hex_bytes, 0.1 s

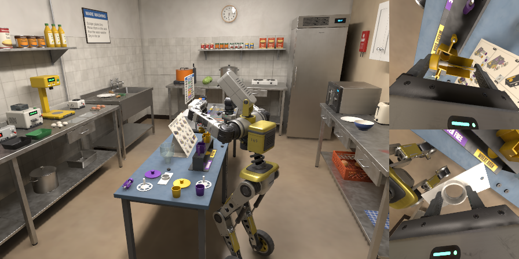R 240 611 1805, -1 100 0, -54 -1 84, 55. L 57 654 1939, 0 100 -1, -100 0 2, 97. Base. Camera 875, -1 32 95, 100 2 0

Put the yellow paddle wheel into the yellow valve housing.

8008008008008008009777B478B82B8017F28BC350800800800
